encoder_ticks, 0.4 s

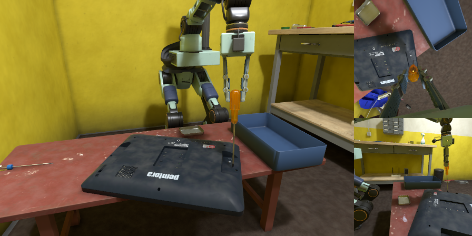R joints -1 64 -20 46 20 63 8, 745 -79 267, 15 -2 -99, 38 93 4, 32. Torso joints 123. Camera 1342 -416 443, -91 22 -36, 24 97 -1
2034,2781,1825,2576,2271,2765,2142,32,123

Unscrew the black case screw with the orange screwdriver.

2001,2803,1739,2553,2356,2784,2699,0,123
